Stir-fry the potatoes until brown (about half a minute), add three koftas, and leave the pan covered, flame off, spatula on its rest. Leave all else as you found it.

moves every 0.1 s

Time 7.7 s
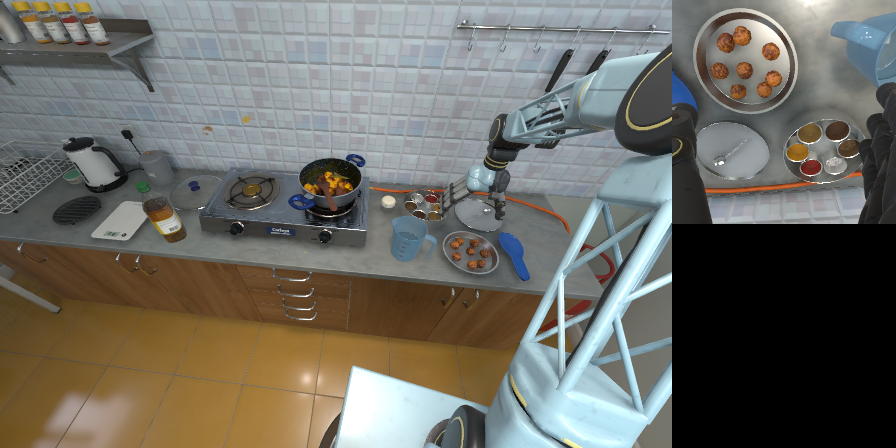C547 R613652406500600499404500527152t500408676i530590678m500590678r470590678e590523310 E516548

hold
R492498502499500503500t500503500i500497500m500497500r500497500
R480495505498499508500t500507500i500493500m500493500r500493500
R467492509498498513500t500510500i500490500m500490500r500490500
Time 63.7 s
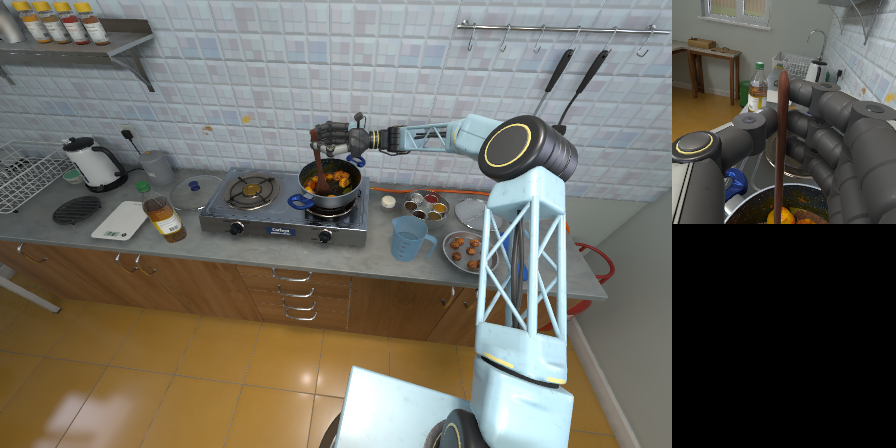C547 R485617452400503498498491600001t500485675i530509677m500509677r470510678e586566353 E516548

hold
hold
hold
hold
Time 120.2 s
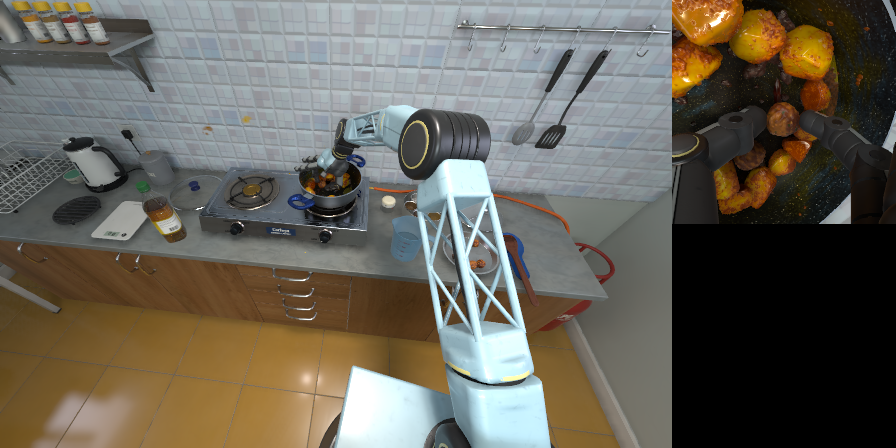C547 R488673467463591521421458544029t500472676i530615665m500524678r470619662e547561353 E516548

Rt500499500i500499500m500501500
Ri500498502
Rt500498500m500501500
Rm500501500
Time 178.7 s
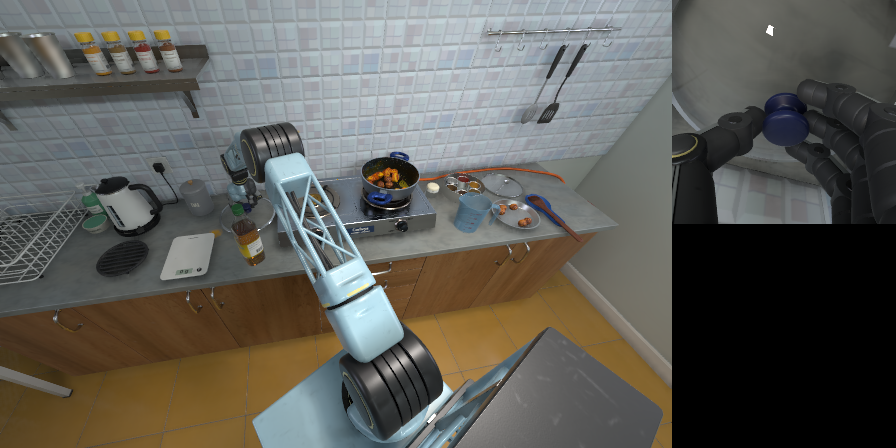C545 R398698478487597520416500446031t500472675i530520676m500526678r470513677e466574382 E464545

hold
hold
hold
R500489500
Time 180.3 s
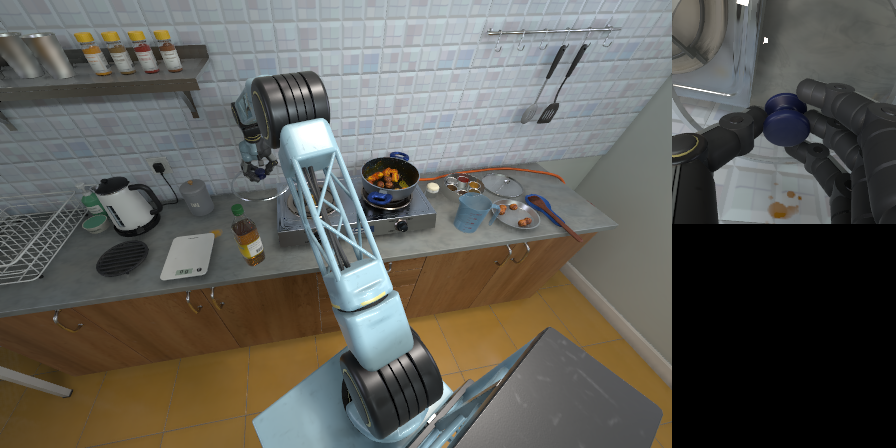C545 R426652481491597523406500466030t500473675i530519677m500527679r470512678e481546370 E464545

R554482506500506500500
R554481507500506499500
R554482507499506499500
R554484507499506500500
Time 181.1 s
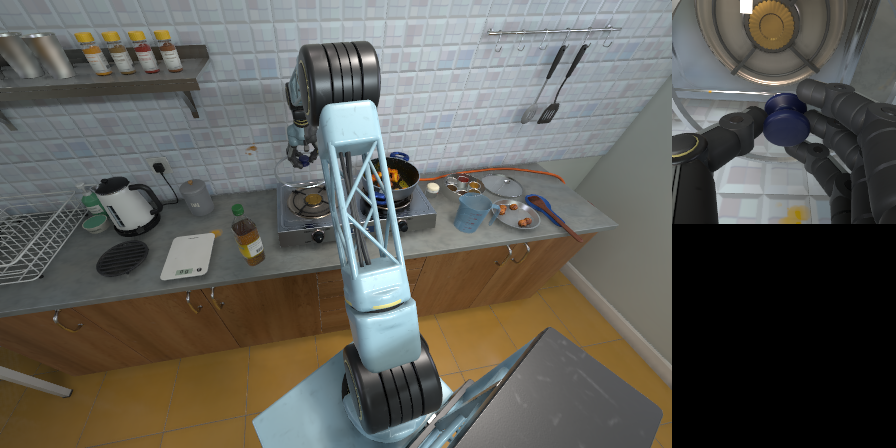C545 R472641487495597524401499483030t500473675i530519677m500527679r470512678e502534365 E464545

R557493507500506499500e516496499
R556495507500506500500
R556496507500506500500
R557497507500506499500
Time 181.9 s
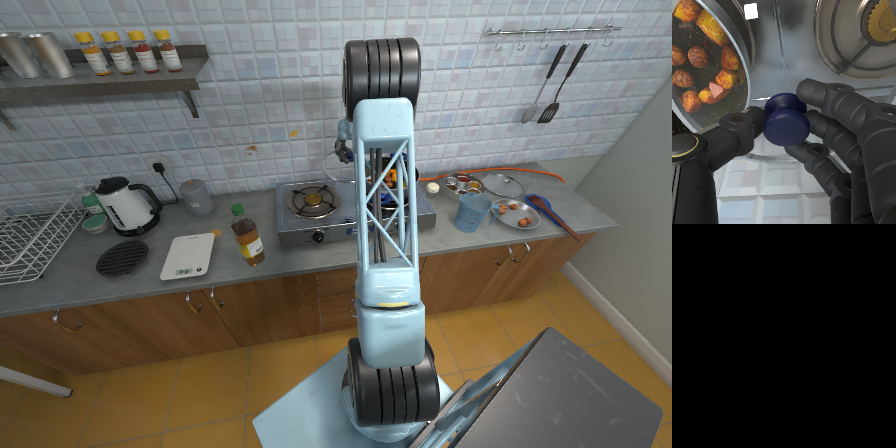C545 R520639494500597524400500502030t500473675i530519677m500527679r470512678e518533368 E464545

R556498507501506500500
R556499506500506500500
R556500506500506499500
R554504507500506499500
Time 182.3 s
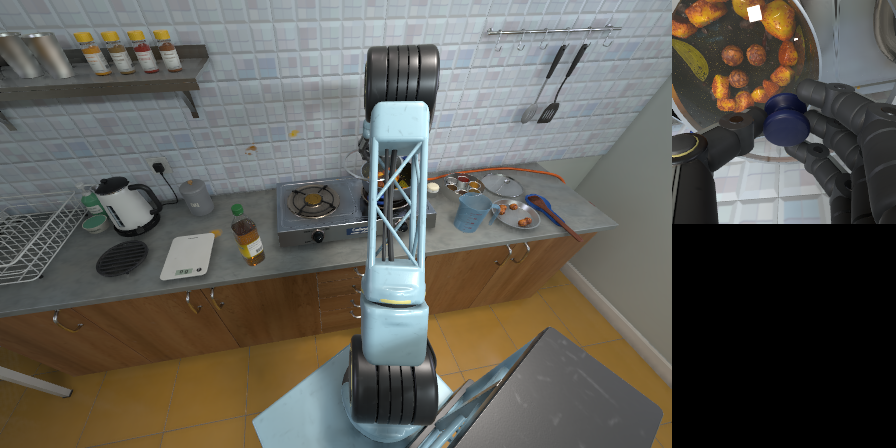C545 R544640497503597524401500510030t500473675i530519677m500527679r470512678e527536370 E464545

R552506506501506500500
R543508505501505500500m500479492
R532508503500504500500
R515503502
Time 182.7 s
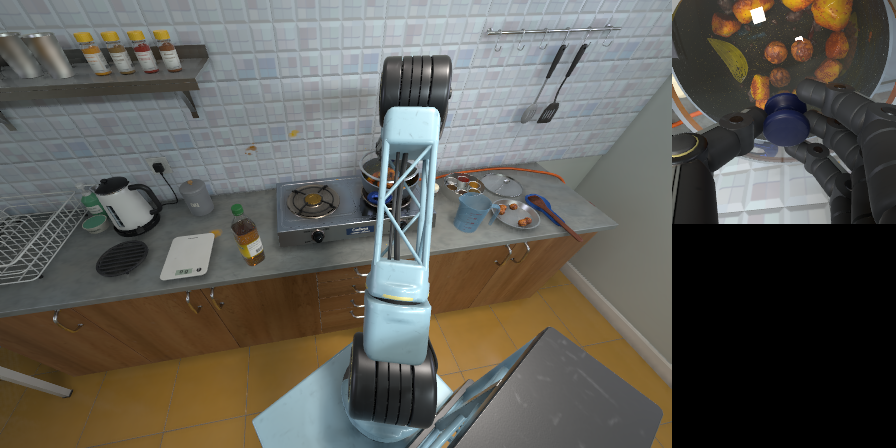C545 R561644499504597523401500517030t500473675i530519677m500526678r470512678e535540374 E464545

R505500500
hold
hold
hold
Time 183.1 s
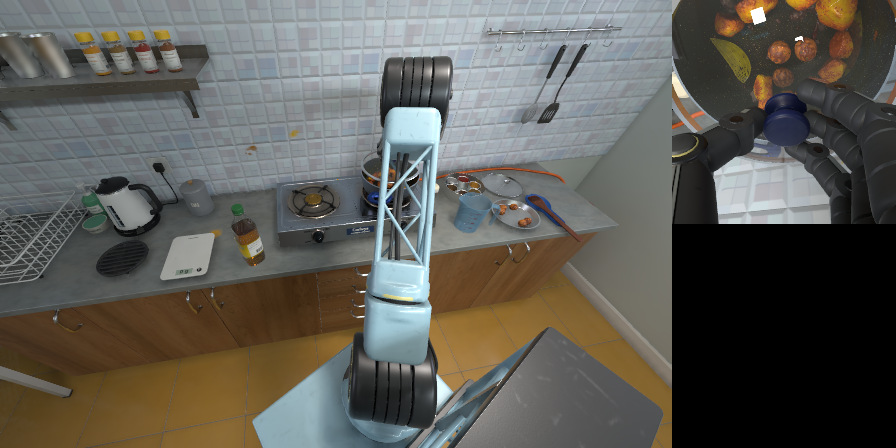C545 R561644499504597523401500517030t500473675i530519677m500526678r470512678e536541375 E464545

hold
hold
hold
hold
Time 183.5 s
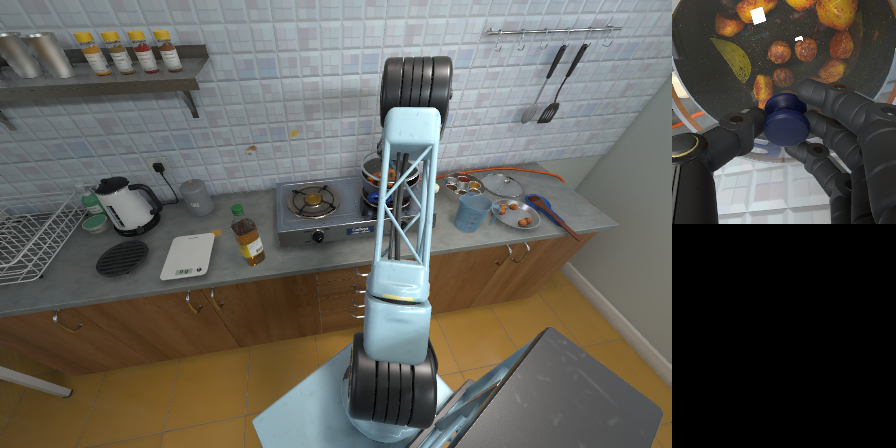C545 R561644499504597523401500517030t500473675i530519677m500526678r470512678e535541375 E464545

Ri500501500
hold
hold
hold
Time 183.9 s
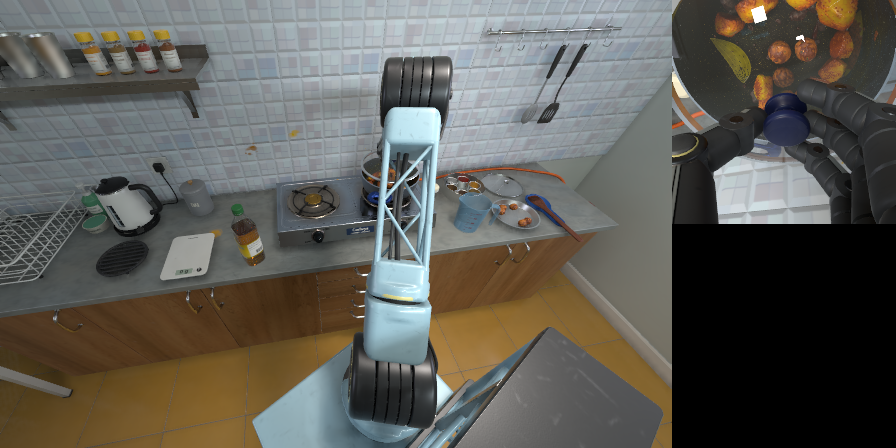C545 R561644499504597523401500517030t500473675i530520677m500526678r470512678e535541375 E464545

hold
hold
hold
hold
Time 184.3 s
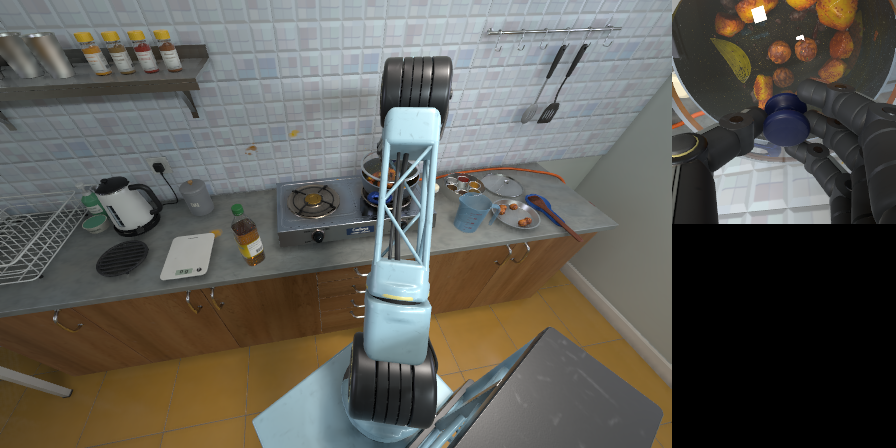C545 R561644499504597523401500517030t500473675i530520677m500526678r470512678e535541375 E464545

R502502495498500501500
R503506492495500503500
R503507493495500503500
R501506496
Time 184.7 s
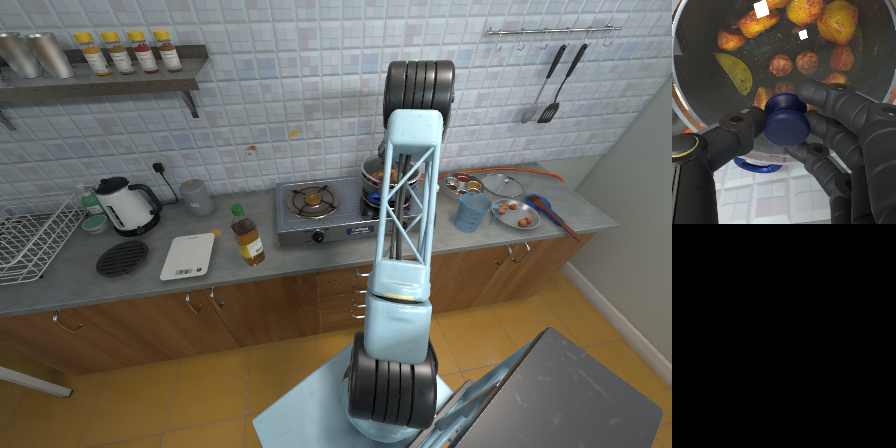C545 R562647496501598518402498517030t500473675i530520677m500526678r470512678e537542376 E464545

R500505497
R500504499
R501502502
R500500503
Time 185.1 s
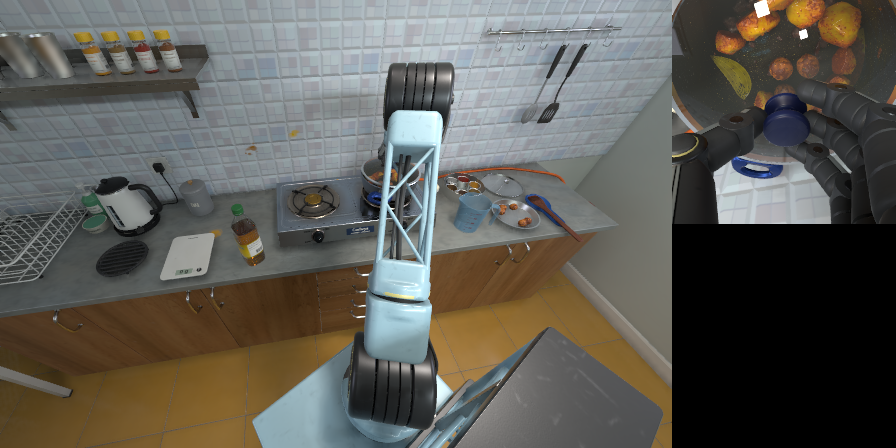C545 R562649497501598518402498517030t500473675i530520677m500526678r470512678e538543377 E464545

R500498503
R500498502
R500500500502500500500t500520493m500478492
R500502498503500500500
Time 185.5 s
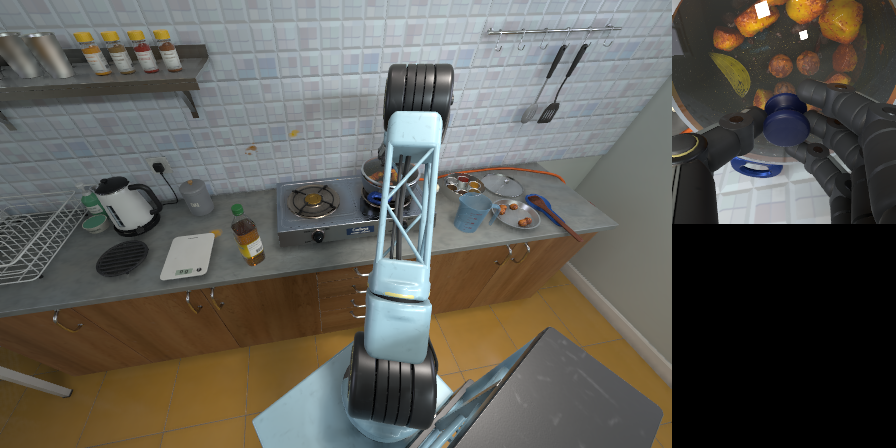C545 R562650497501598519402498517030t500473675i530520677m500526678r470512678e538544377 E464545

R500502497503500500500
R500504498503500499500t500516495m500483494r500489496
Rt500505498m500494498r500496498
Rt500499500m500501500r500501500
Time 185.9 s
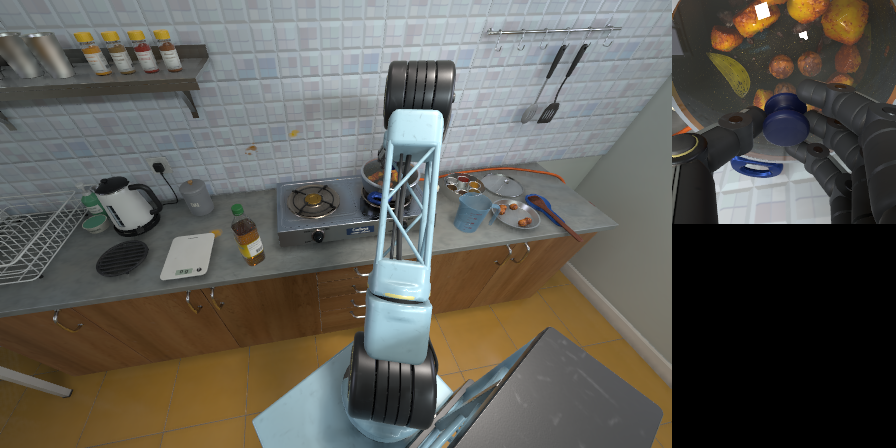C545 R562652497502597522401498517032t500472675i530519676m500527678r470513678e538542376 E464545

Ri500501500
Ri500502500r500501500
Rt500500499i500502500m500500499
Rt500498499i500504500m500502499r500502499
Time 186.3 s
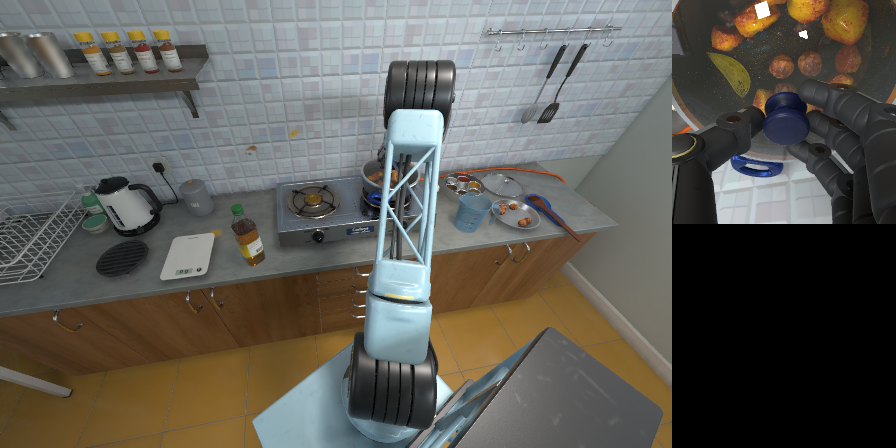C545 R562652497502597522401498517036t500470675i530521677m500529679r470514678e538542376 E464545

Rt500493500i500508501m500506500r500509500
Rt500488500i500512501m500509499r500517499
Ri500511501m500509499r500519500
Rt500495501m500503500r500514500
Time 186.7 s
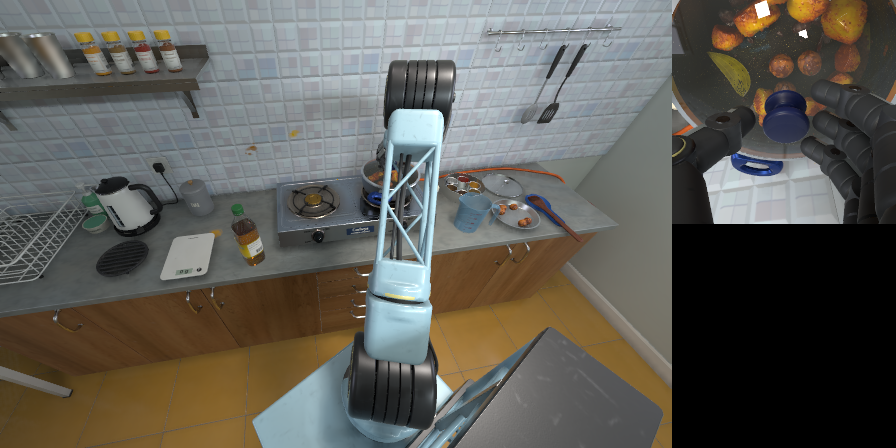C545 R562651497502597523401498517055t500460675i530533678m500538678r470531678e538542376 E464545

Rt500500501m500499500
Rm500497500r500502500
Rt500502500
hold
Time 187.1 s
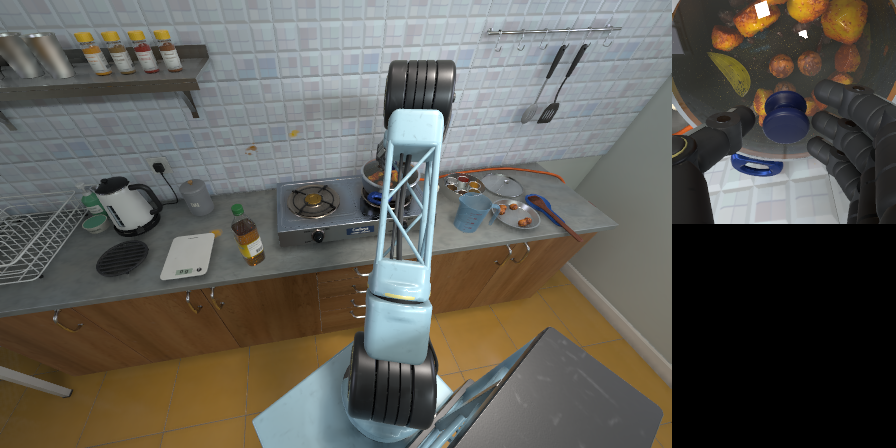C545 R562651497502597523401498517052t500461676i530535678m500536678r470535678e538542376 E464545

hold
Rt500501500
hold
hold
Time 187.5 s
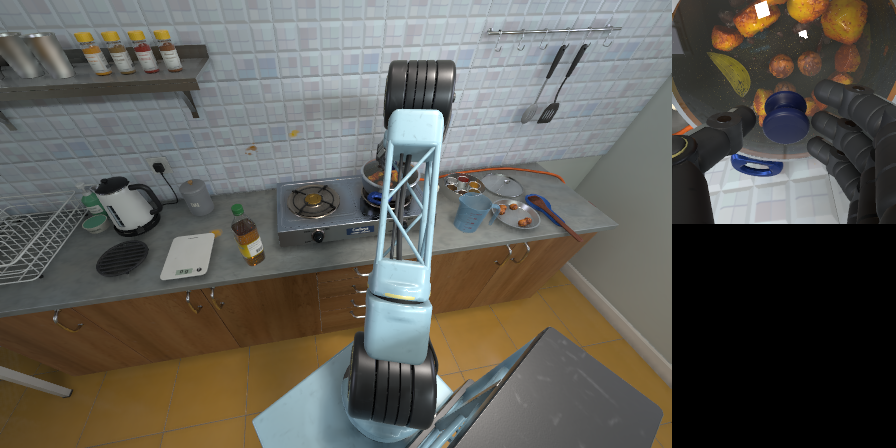C545 R562651497502597523401498517051t500462676i530535678m500536678r470535678e538542376 E464545

hold
hold
hold
hold
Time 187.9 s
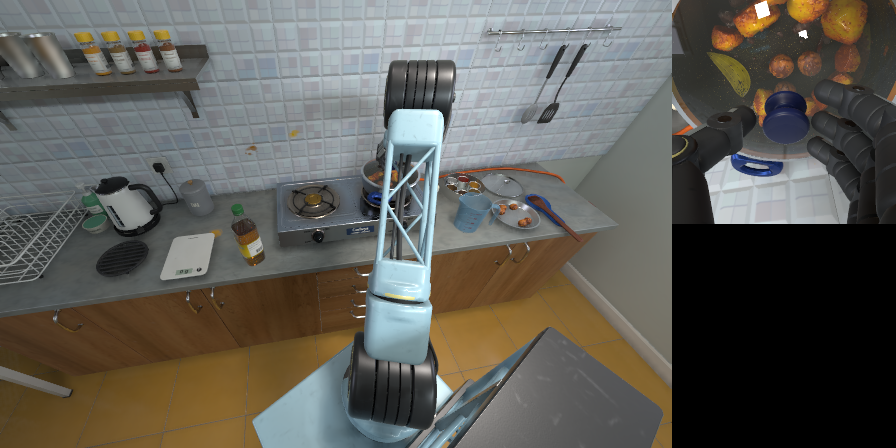C545 R562651497502597523401498517051t500462676i530535678m500536678r470535678e538542376 E464545

hold
hold
hold
hold
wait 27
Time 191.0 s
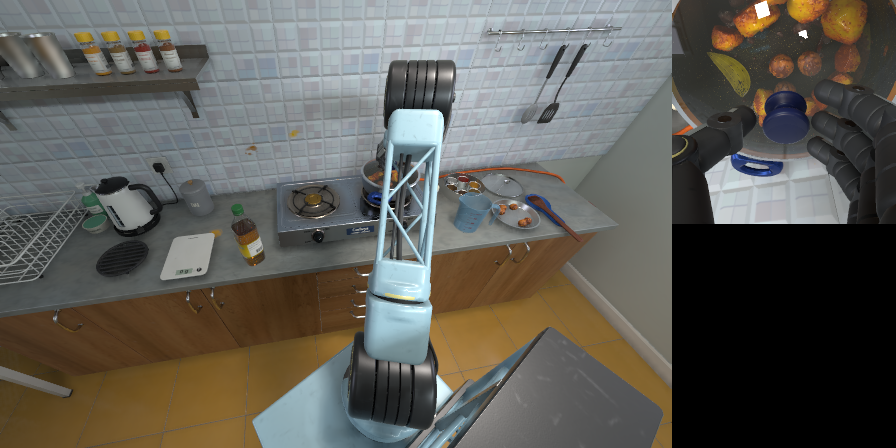C545 R562651497502597523401498517051t500462676i530535678m500536678r470535678e538542376 E464545

R499485499e496495497
R498472497500501501500t500502500i500499500m500499500r500499500e496490491
R500470486502505504500e501481481
R505481474503509508500t500508498i500496499m500496499r500496499e508476473
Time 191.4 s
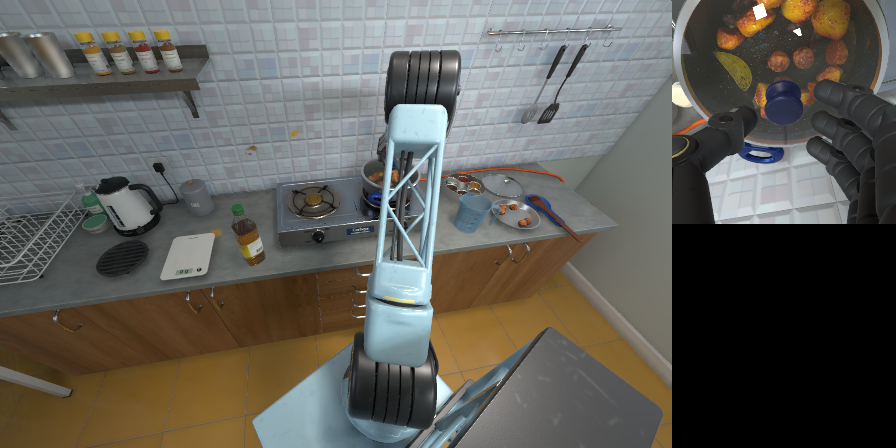C545 R562642493499597524403494522049t500463676i530534678m500535678r470535678e537538372 E464545

R509491465504512511500t500501500i500499500m500498500r500499500e512473467
R508497461505513513500t500506499i500498500m500497500r500497500e514474465
R508500459505514513500t500498501i500501501m500500501r500500501
R509501459504514513500
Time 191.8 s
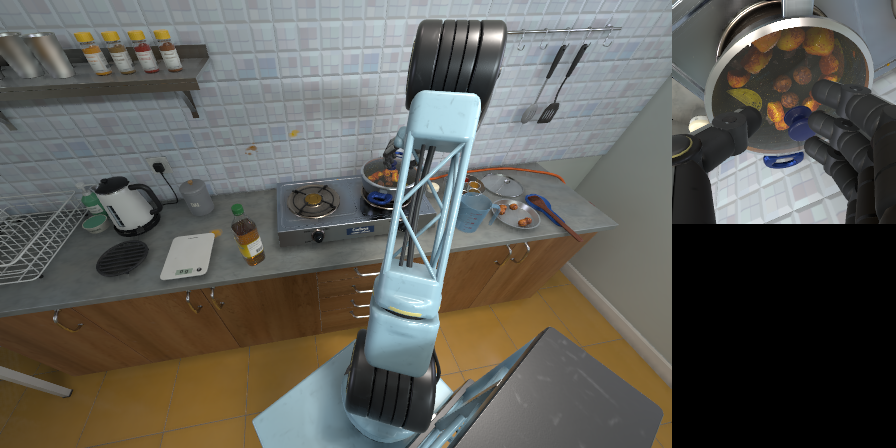C545 R565641477488594533412475539043t500467675i530533678m500533678r470533678e542526357 E464545

R508501459504513513500
R509502460504513513500
R508501459504514513500
R508502459504514513500
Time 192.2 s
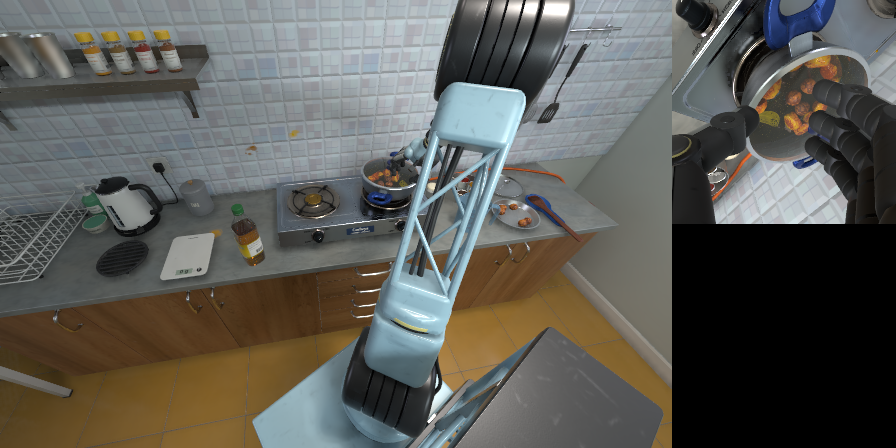C545 R569641460479588543428456554046t500465676i530533678m500534678r470533678e547518342 E464545

R508502460504514513500
R508503461504513513500
R507506463505513513500
R507510466505514513500
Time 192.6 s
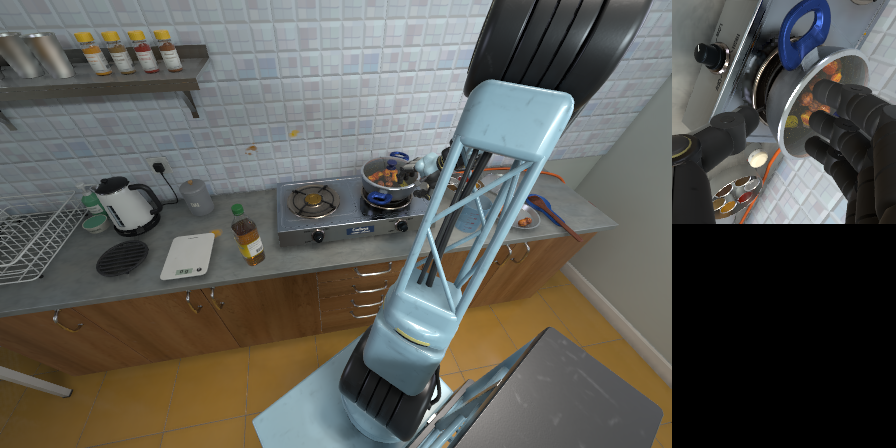C545 R572643444473580554450440563046t500465676i530533678m500534678r470533678e552513329 E464545

R507514470504514513500
R505517474504513513500
R504521478504513513500
R504524481504514513500
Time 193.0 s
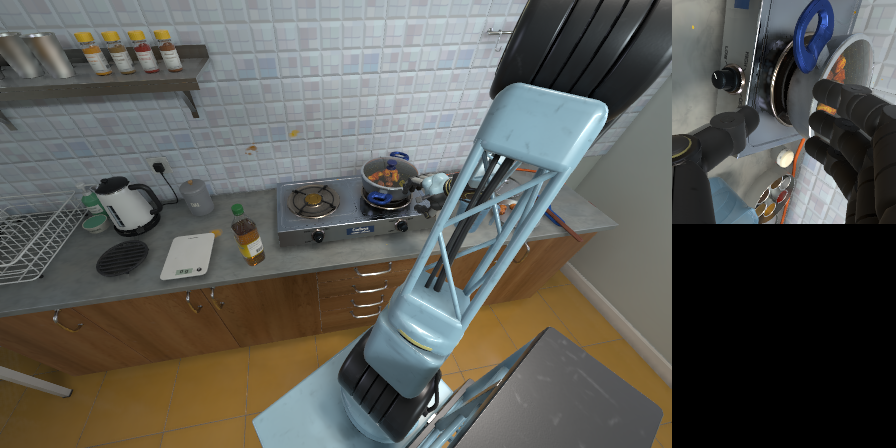C545 R574651434471570565476429566046t500465676i530533678m500534678r470533678e557513324 E464545

R503528485505514513500
R502532489505514513500
R502536492505514513500
R501538496505514512500
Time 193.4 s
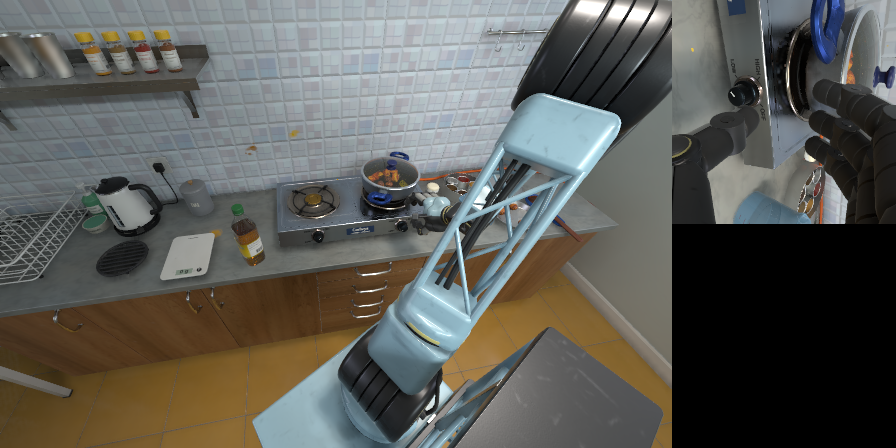C545 R575664430473560575503422563046t500465676i530533678m500534678r470533678e569519329 E464545

R501540497505514512500
R500541498504514513500
R501541498504514513500
R500539498505513512500e535540531
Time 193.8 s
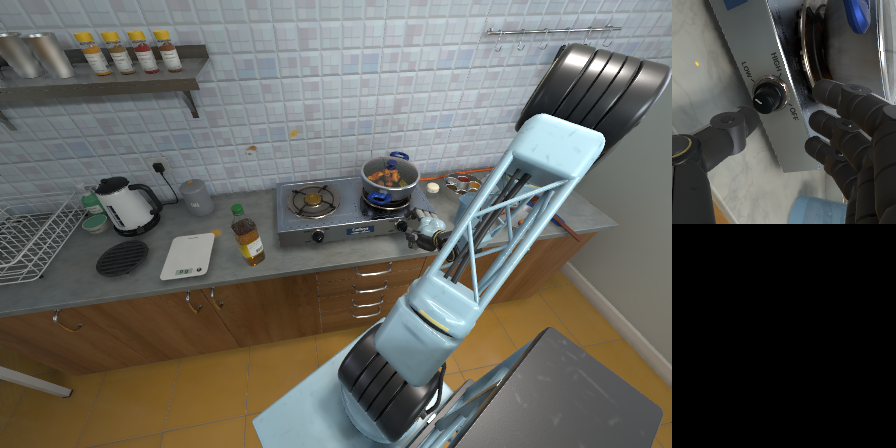C545 R575681429479550584530422555046t500465676i530533678m500534678r470533678e583532342 E464545

R500532499504511509500e530536524
R501524499503509507500
R500512499
R499504499
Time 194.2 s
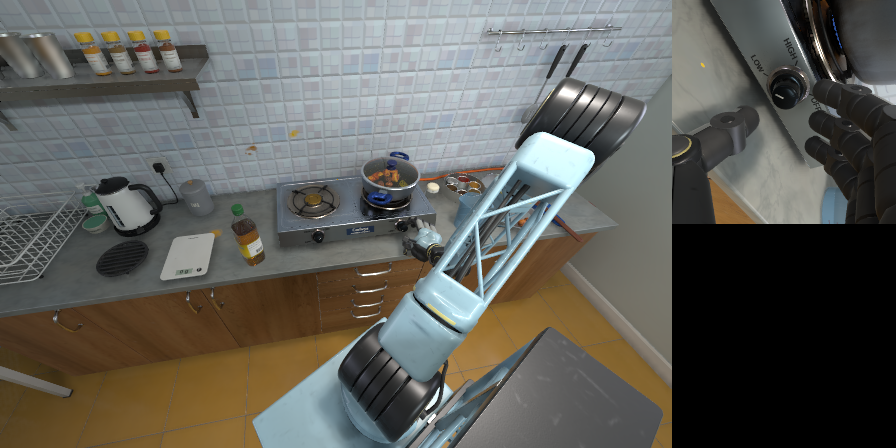C545 R576690429484545588542423548046t500465676i530533678m500534678r470533678e592544349 E464545

R499500500500500500500
hold
hold
hold
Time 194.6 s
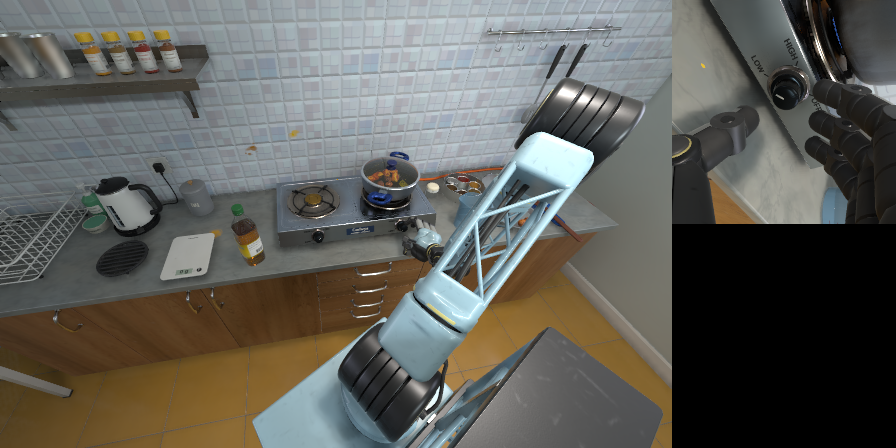C545 R575690429484545588542423548046t500465676i530533678m500534678r470533678e592544350 E464545

hold
hold
hold
R498504512t500501500i500499500m500499500r500499500
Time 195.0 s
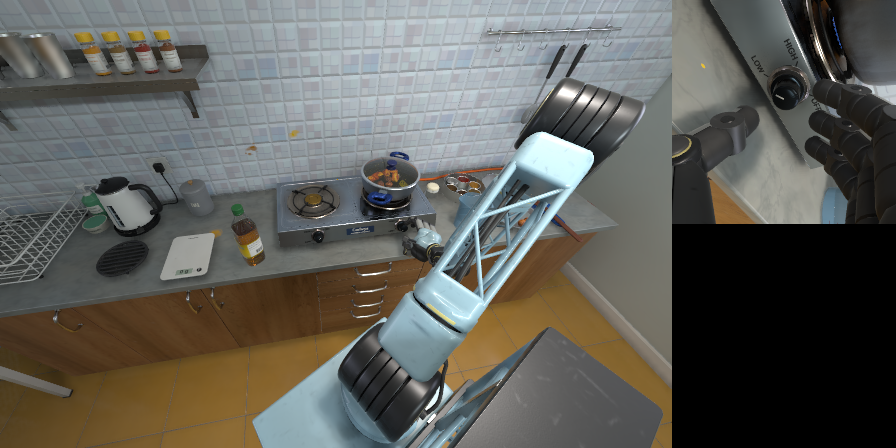C545 R575690429484545588542423548046t500465676i530533678m500534678r470533678e592544350 E464545

R496508523i500498500m500498500r500498500
R495510526t500503499e499512515
R495509521t500501500e500511512
R497507517
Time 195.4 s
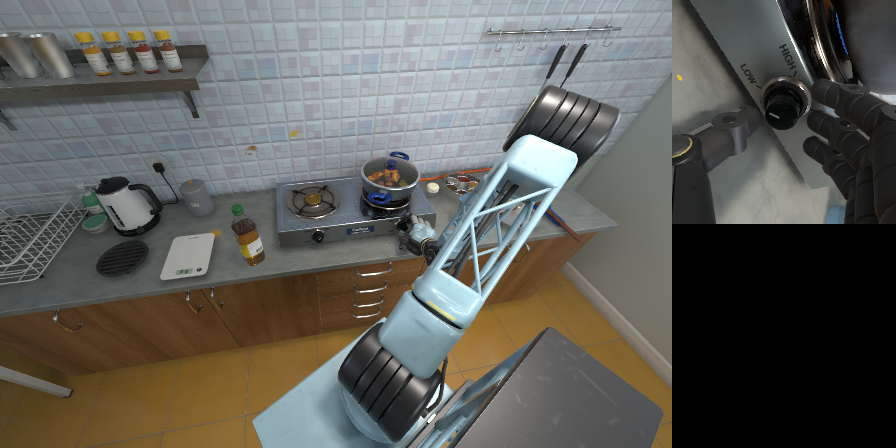C545 R573694439483545588542423548042t500466676i530532678m500532678r470531678e592549356 E464545

R496508516
R498505510
hold
hold
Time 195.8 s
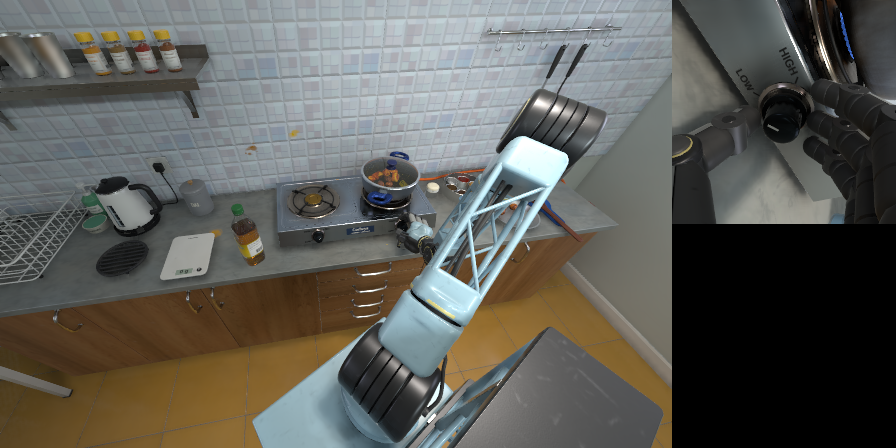C545 R573696443484545588542423548043t500466676i530532678m500532678r470531678e591551359 E464545

Rt500502500i500498500m500498500r500498500
Rt500505500i500495500m500495500r500495500
Rt500505500i500495500m500495500r500495500
Rt500505500i500495500m500499500r500495500
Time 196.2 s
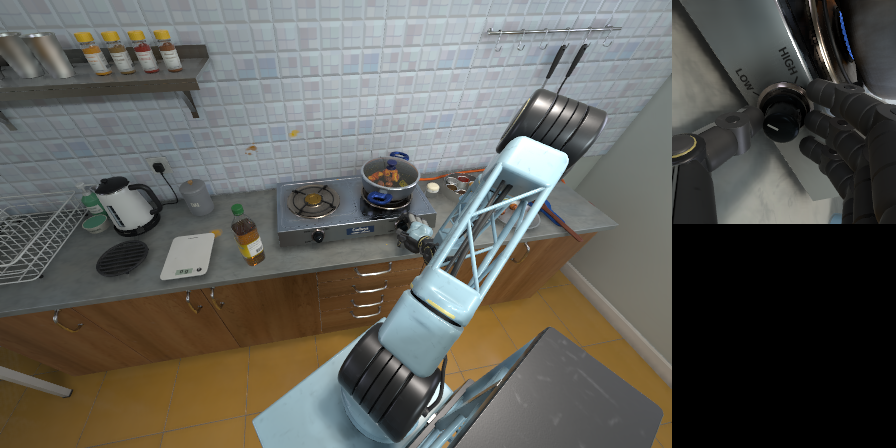C545 R573696443484545588542423548036t500470676i530527678m500529679r470527678e591551359 E464545

Rt500505500i500495500r500495500
Rt500499500i500495500r500495500
Rt500499500i500495500r500495500
Ri500495500r500495500
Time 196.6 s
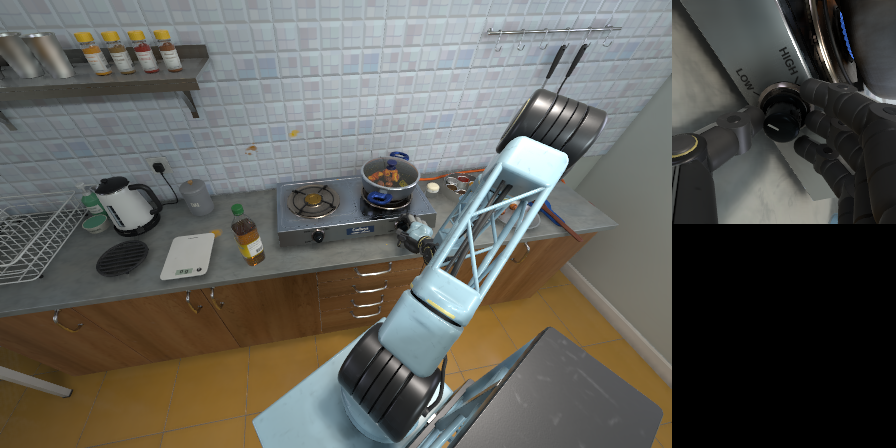C545 R573696443484545588542423548037t500470676i530521678m500530679r470521678e591551359 E464545

Ri500495500r500495500
Ri500495500r500495500
Ri500495500r500495500
Ri500495500r500495500
